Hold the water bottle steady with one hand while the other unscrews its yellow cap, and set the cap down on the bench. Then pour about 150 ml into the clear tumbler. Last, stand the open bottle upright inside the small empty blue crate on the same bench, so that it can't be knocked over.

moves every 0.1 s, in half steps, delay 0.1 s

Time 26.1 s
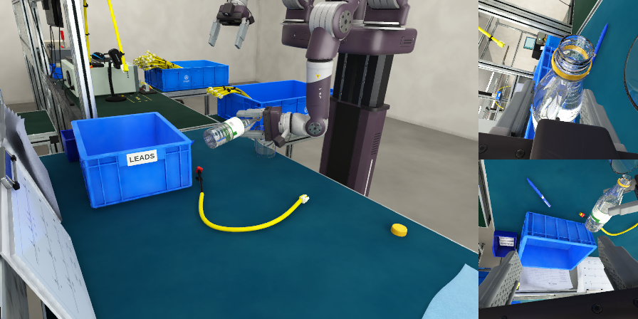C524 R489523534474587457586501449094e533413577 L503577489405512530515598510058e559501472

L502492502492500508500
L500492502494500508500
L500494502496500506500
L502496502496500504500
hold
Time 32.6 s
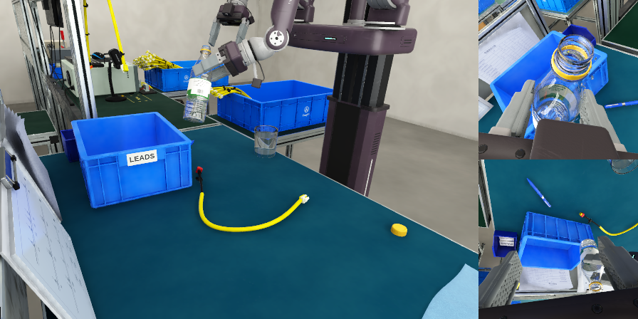C524 R489523535474587457586501449094e533413577 L471540477411546500524546585057e548450487

L441470480526478497500
L439472478526476497500
L437476478526476499500
L433480478524476501500
L427486476524476501500
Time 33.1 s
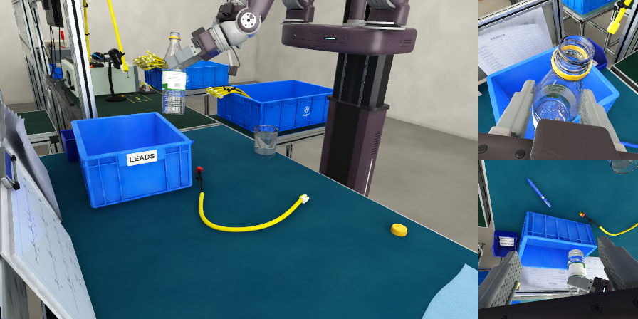C524 R489523535474587457586501449094e533413577 L453534472413549493504522598057e544449489

L425492474526478503500
L421504472524480503500
L423518474518482504500
L445542481508490504500
L474560491502496504500
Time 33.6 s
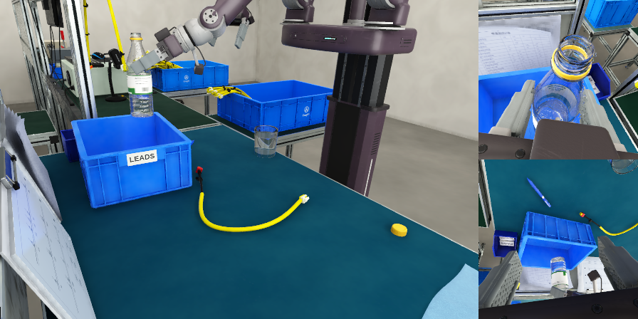C524 R489523535474587457586501449094e533413577 L432536465415550487485500599057e536464489

L494556494
L502542498
L506522500
hold
hold
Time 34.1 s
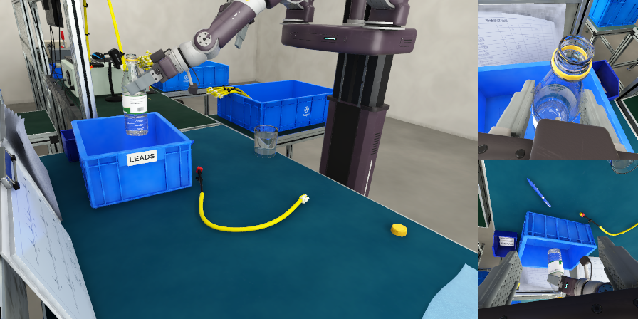C524 R489523535474587457586501449094e533413577 L429548464414549487484499599057e534480489

hold
hold
hold
L506498500
hold
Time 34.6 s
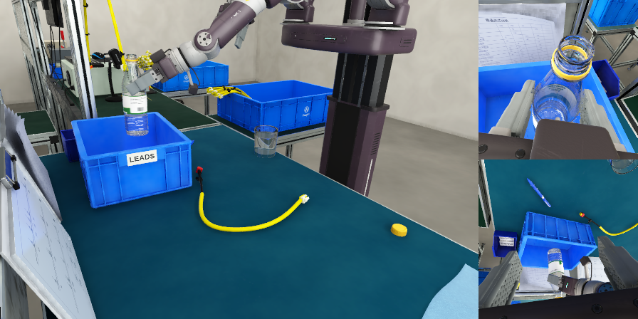C524 R489523535474587457586501449094e533413577 L429548464414550487484500599057e534480489

hold
hold
hold
hold
hold
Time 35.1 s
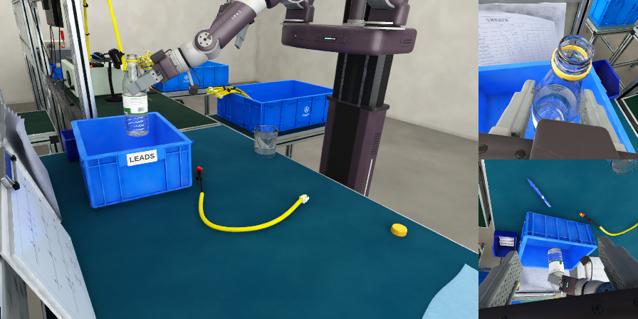C524 R489523535474587457586501449094e533413577 L430548464414550487484500599057e534480489

hold
R514518492492516488500 L504472500
R527538479483534476500 L508444500
R537552473477548467500 L528428501
R545560469471558457500 L554428503
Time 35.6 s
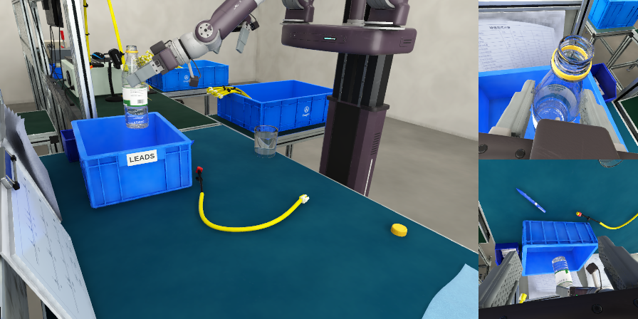C524 R492529531477586454575486435094e531416575 L431541464414549487484500599057e535474489

R545560469471562451500 L582452502498502498500
R543560471473562447500 L602482501496506498500
R543560471475562445500 L608502499492508498500
R541556471478560443500e451556451 L606514499488512498500e522476491
R541556473480560440500e471530471 L606524499486514498500e527474475
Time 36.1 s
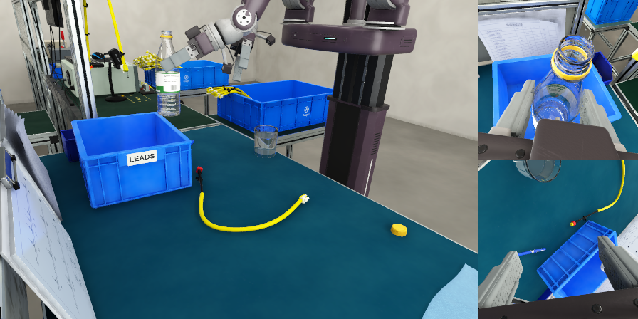C524 R503546523488582444510445417094e522430564 L455533463414550487488505599057e544450487

R539556475482560438500 L606534499486516498500
R541556475484558436500 L604542501484516498500
R541554475488556434500 L598548501482516498500
R541552475492556434500 L594556502482516500500
R541552473494556434500 L592560502484516500500
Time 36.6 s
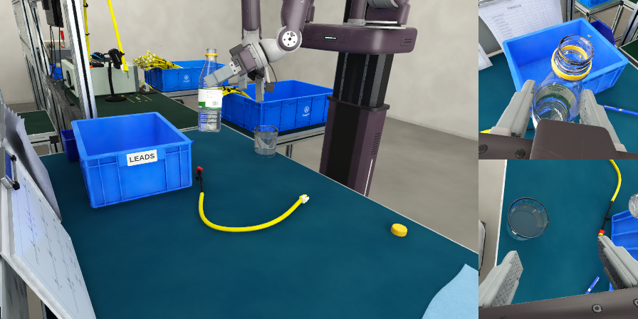C524 R514562515502577436434453441094e513447554 L483544463413549492503521598057e551449479

R541548475498550438500 L590564502484514500500
R537542479501544444500 L588568504484514500500
R530532483501534456500 L578560502488512502500
R524524487501522468500 L568552502490510502500
R514512496500512484500 L552542503492506500500
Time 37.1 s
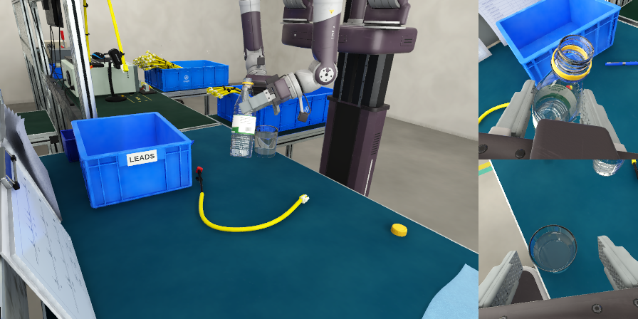C524 R523574509514573433403496476094e511462544 L506561463411546497515534593057e558464467

R504502502500504496500 L536528503494504498500
L520512501
L506502502
hold
hold
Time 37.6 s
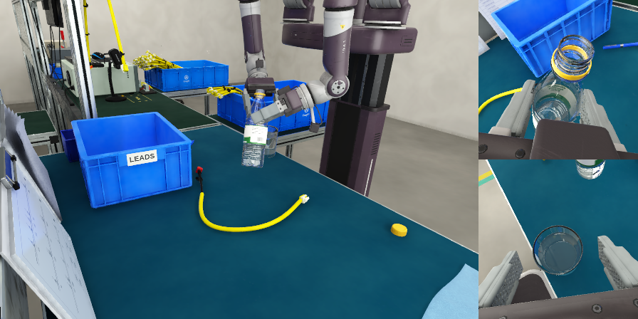C524 R524575508514573433402500479094e511464543 L513567463412547498517537591057e562471462

hold
hold
hold
L500496504
hold
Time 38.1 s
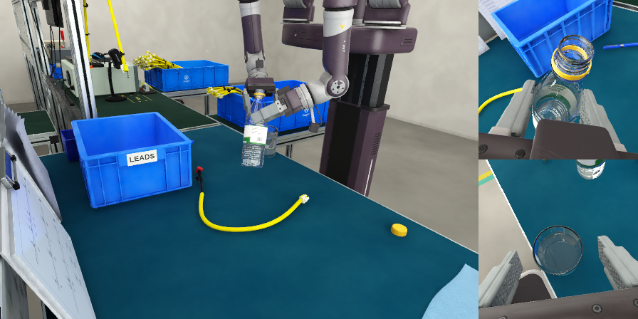C524 R524575508514573433402500479094e511464543 L512567463412547498517537591057e562471462

L500498502
hold
hold
R506518494e496522484
R510540488e501544480 Le498500500
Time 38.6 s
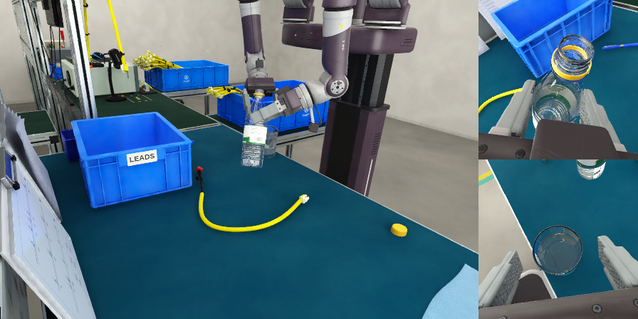C524 R524575508514573433402500479094e511464543 L512567463412547498517537591057e562471462

R510554484
R508556482
R508556482
R508554486
R506542490
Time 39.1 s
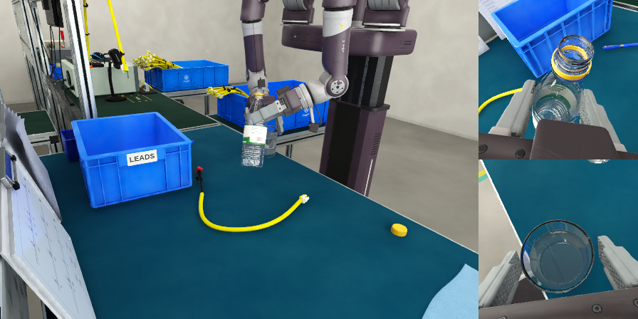C524 R526591503515573433402500479094e513479538 L512567463412547498517537591057e562471462

R504530492
R502514496e510516508
hold
L502496502498500502500
hold
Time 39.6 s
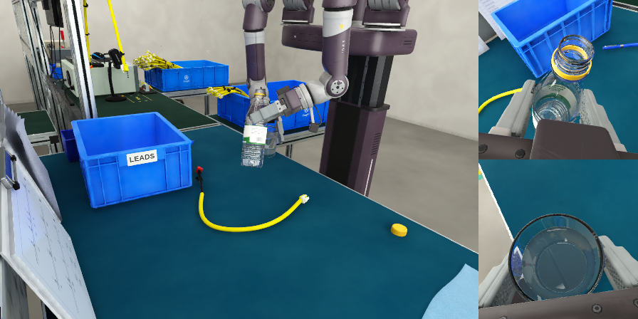C524 R526596501515572433402500479094e516486538 L512567463411546498517537591057e562471462

L500498502
R500498502500500500460
R500498502500500500460
R500498502498500500460
R502500502498500500490
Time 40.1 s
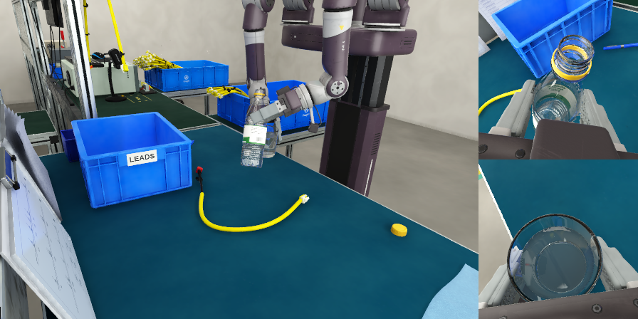C524 R526596501515573433402500479081e516486538 L512567463411546498517537591057e562471462

R502500502500500500490
R502500502500500500490
hold
hold
hold
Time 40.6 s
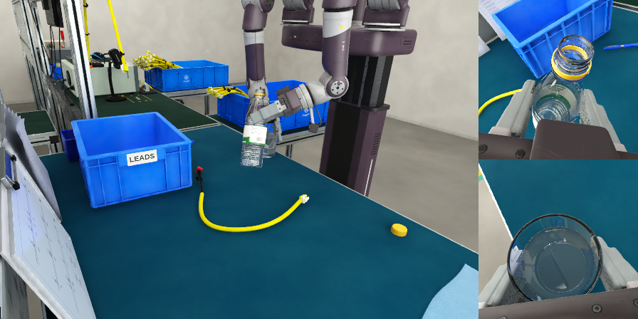C524 R526596501515572433402500479081e515486538 L512567463411546498517537591057e562471462

hold
R502484502
R502466502
R498446496
R498432496
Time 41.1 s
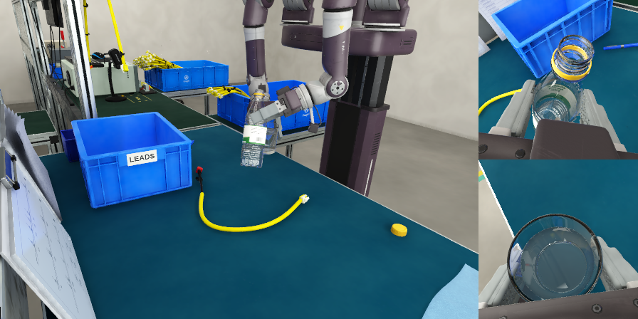C524 R526592501515573433402500479081e516483538 L512567463411546498517537591057e562471462

R496424494500498500500
R496422490502498500500
R494422488504500502500
R492422486506500502500
R490424484510498502500
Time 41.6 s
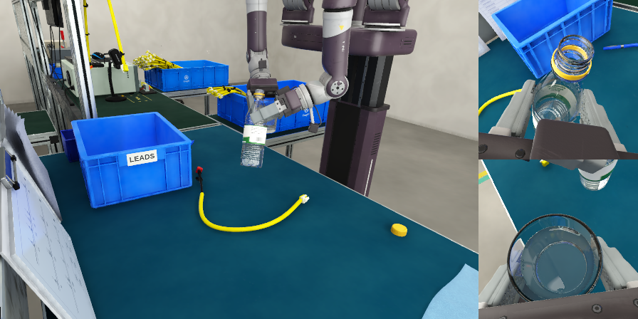C524 R525572499514575435402500479081e518462538 L512567463411546498517537591057e562471462

R487428480512498504500
R485428478514498506500
R483430474516498504500
R481436470518498504500
R479442469518498506500
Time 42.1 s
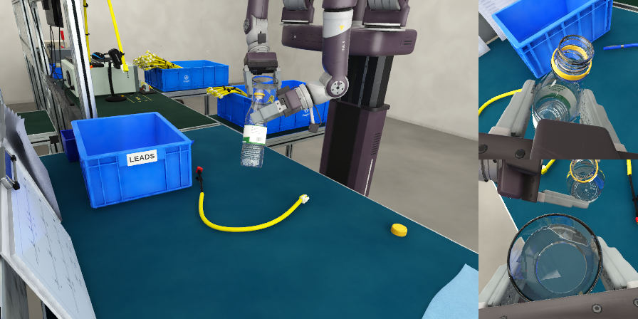C524 R521554493513584448403501477081e523441540 L512567463411546498517537591057e562471462

R477454467514498506500
R477466467510498504500
R479478473506500502500
R483488480502500502500
R492492490
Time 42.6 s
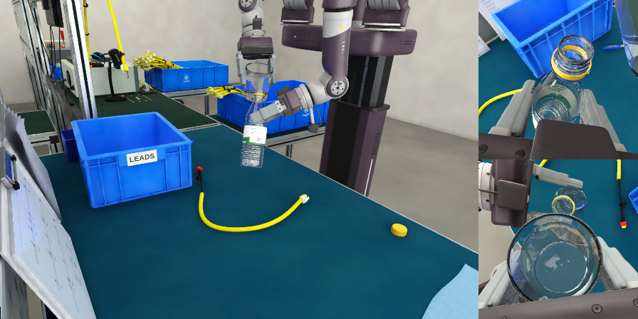C524 R515545485511590458403501475081e525432537 L512567463411546498517537591057e562471462

hold
hold
hold
hold
hold
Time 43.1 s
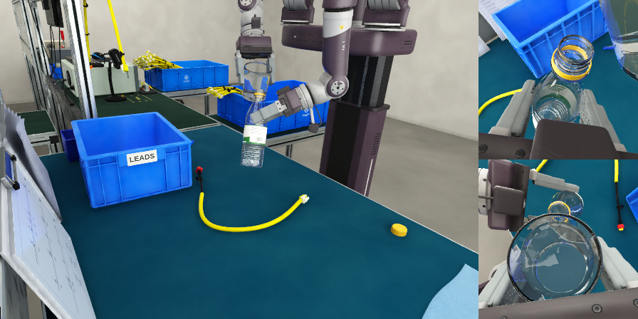C524 R514545484511590458403500475081e525432536 L512567463411546498517537591057e562471462

hold
R504496504
hold
R502496504
hold
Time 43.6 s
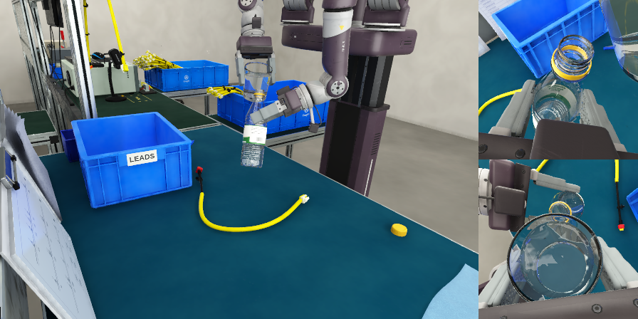C524 R514545484511590458403500475081e525432536 L512567463411546498517537591057e562471462

hold
hold
hold
hold
hold
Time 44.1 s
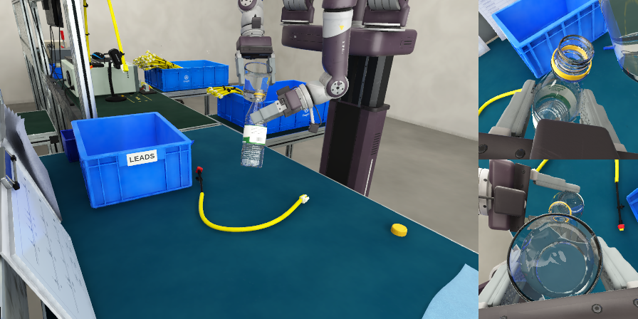C524 R514545484511590458403500475081e525432536 L512567463411546498517537591057e562471462

hold
hold
R500500504502500500500
R500502504504502500500
R498502502506502502500
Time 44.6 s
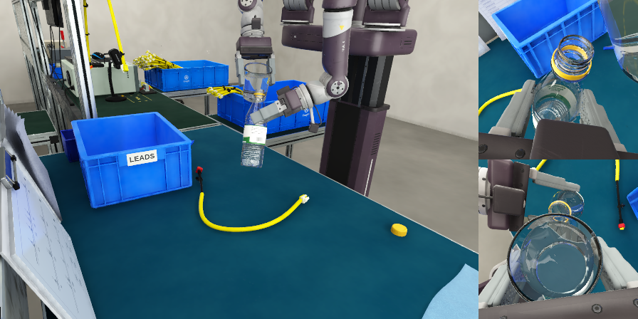C524 R514546484511591459403501475081e525433536 L512567463411546498517537591057e562471462

R498504502510500504500
R498506502510500504500
R496506500508500502500
R496504500508500502500
R496502502506500504500
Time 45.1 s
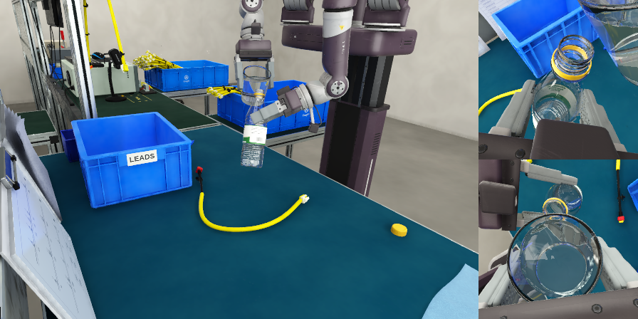C524 R513548483509594467403501476081e525434533 L512567463411546498517537591057e562471462

R498500504504500502500
R500498504
hold
R500496504500500502500
hold
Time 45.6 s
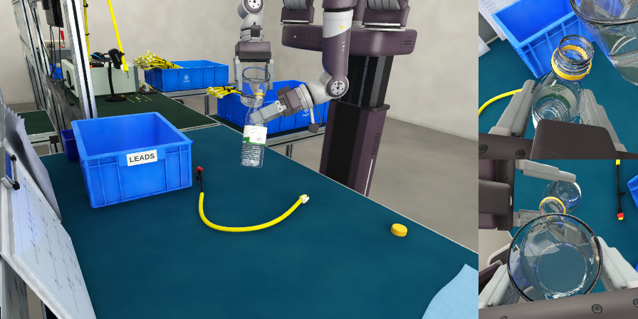C524 R512549483508595470403500476081e525435532 L512567463411546498517537591057e562471462

hold
hold
hold
hold
hold
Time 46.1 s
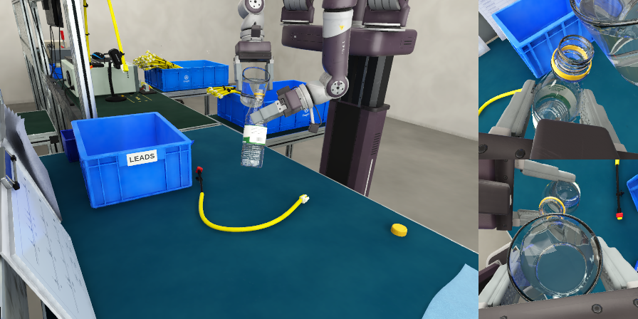C524 R512549483507595470403500476081e526435532 L512567463411546498517537591057e562471462

hold
R504494504502500500500
R506494504504500500500
R504496504504500500500
R502496504504500500500
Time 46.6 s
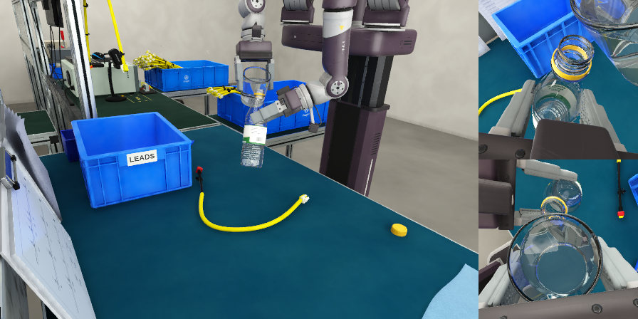C524 R513549483507596472403501476081e526435532 L512567463411546498517537591057e562471462

R500498504506500502500
R500498506506500502500
R502496506504500502500
R500496504504500502500
R500496504504500502500
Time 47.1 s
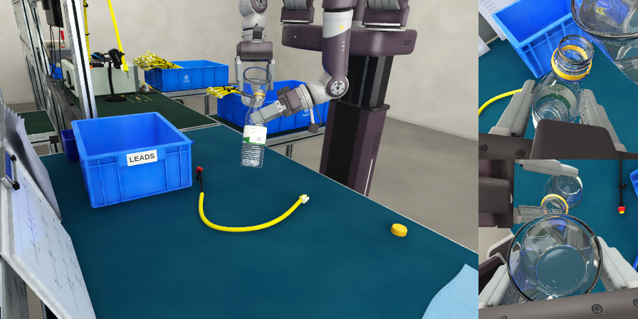C524 R513549483506597477403501476081e527436531 L512567463411546498517537591057e562471462

R500496504504500502500
R502496504504500500500
R502496504504500500500
hold
R500496506502500502500
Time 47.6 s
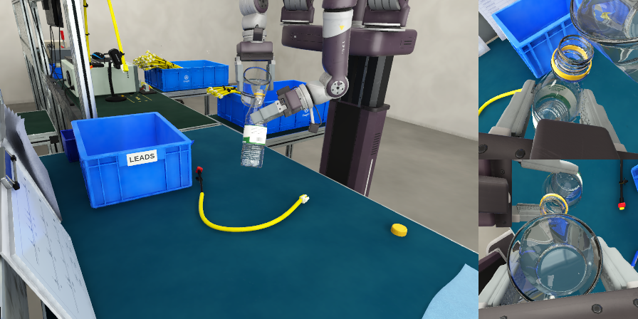C524 R513549483506598481403501476081e527436530 L512567463411546498517537591057e562471462

R500496506504500502500
hold
R502494504502500500500
R502494504502500500500
hold
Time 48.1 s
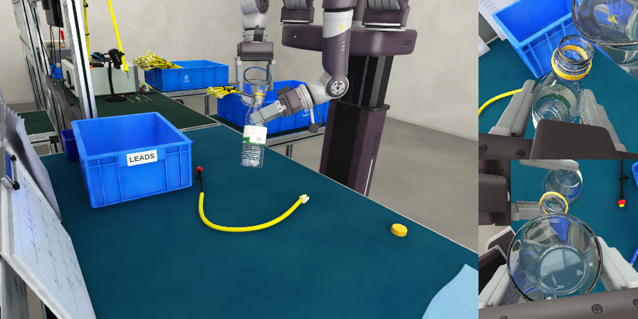C524 R513549484505599484403501476081e528437530 L512567463411546498517537591057e562471462

hold
hold
R500494504502500500500
hold
hold
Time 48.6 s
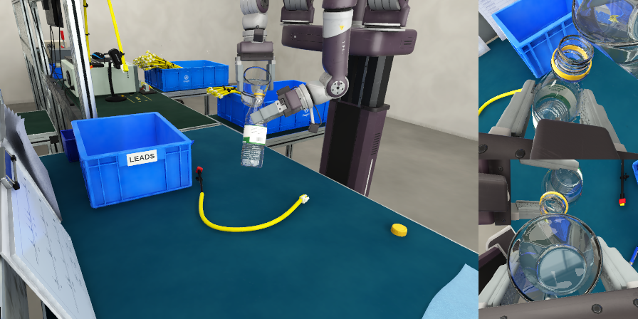C524 R513549484505599485403501476081e528437529 L512567463411546498517537591057e562471462

hold
hold
hold
hold
hold
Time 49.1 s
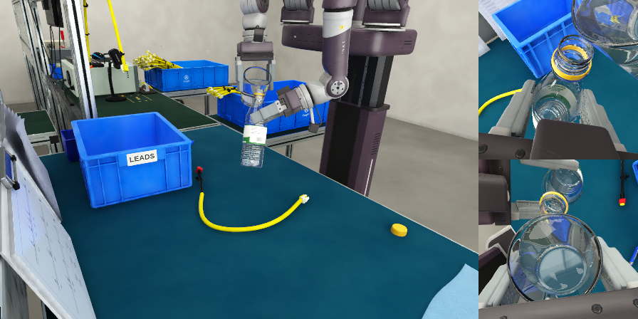C524 R513549484505599485403501476081e528437529 L512567463411546498517537591057e562471462

hold
hold
hold
hold
hold
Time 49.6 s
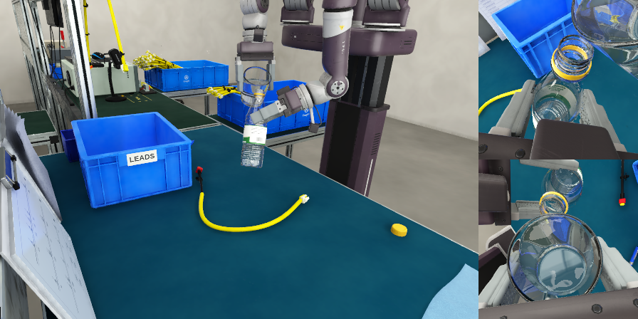C524 R513549484505599485403501476081e528437529 L512567463411546498517537591057e562471462

hold
hold
R502496504500500502500
hold
R504494504502500500500
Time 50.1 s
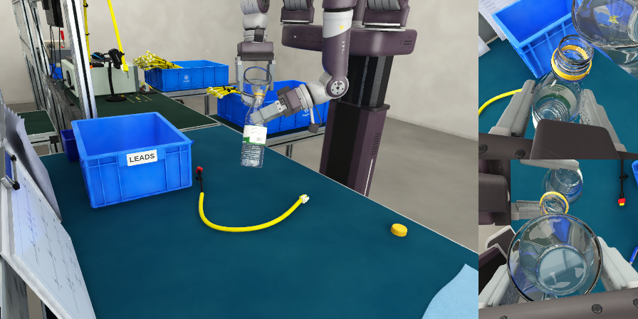C524 R513549484504599485403501476081e528437529 L512567463411546498517537591057e562471462

hold
R502496504
hold
R502494504502500502500
hold
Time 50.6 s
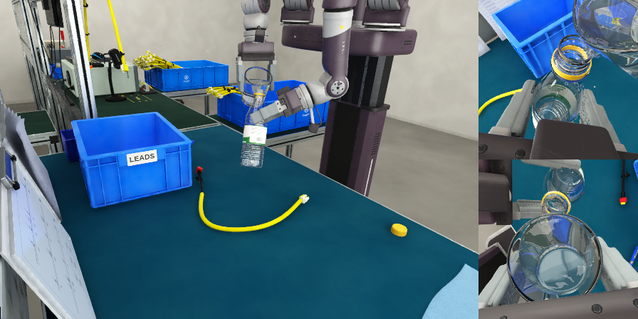C524 R514549484504599486403501476081e529437529 L512567463411546498517537591057e562471462

R500494504
R500496504502500500500
hold
hold
hold
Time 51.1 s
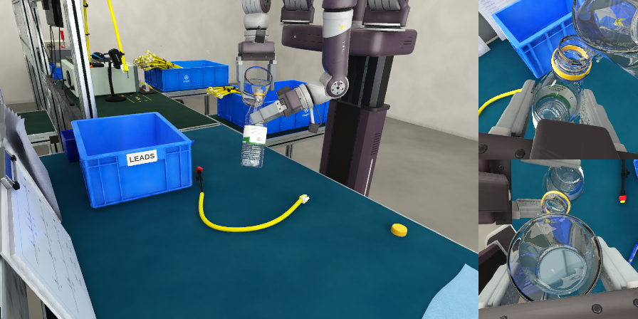C524 R514549484504599488403501476081e529437529 L512567463411546498517537591057e562471462

R500494504502500500500
hold
R502494504
R502496504502500502500
hold
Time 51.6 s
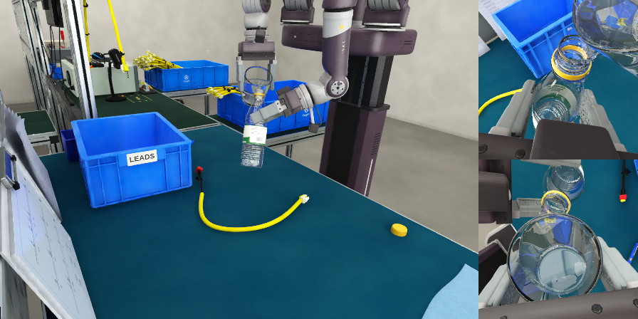C524 R514549484504599489403501476081e529437529 L512567463411546498517537591057e562471462

R500494504
hold
R500494504502500500500
hold
hold
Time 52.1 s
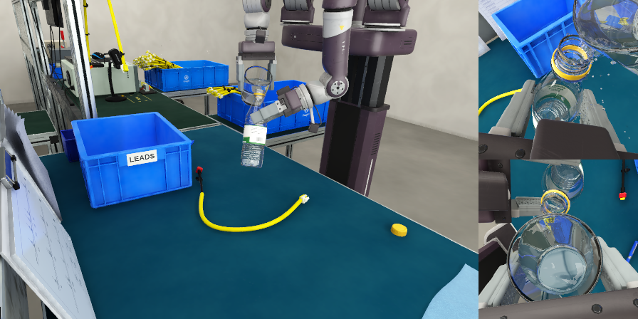C524 R513549484503600491403501476081e529437528 L512567463411546498517537591057e562471462

hold
R502496504502500502500
hold
R500494504502500500500
R500494504
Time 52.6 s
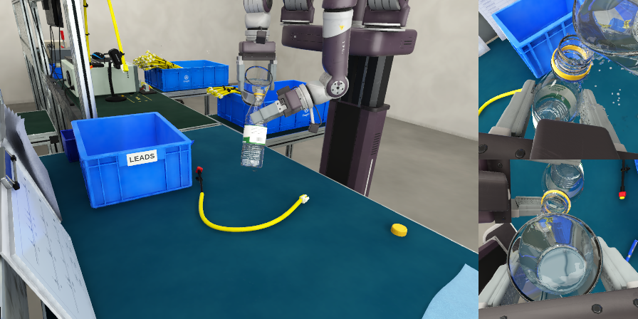C524 R514549484503600492403501476081e530437528 L512567463411546498517537591057e562471462

hold
hold
hold
hold
hold
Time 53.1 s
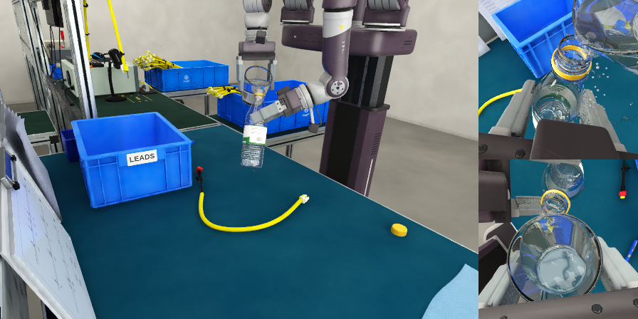C524 R513549484503600493403501476081e530438528 L512567463411546498517537591057e562471462

R500496504496500500500
R500496502494500500500
R502496502494500498500
R502496502496500498500
hold
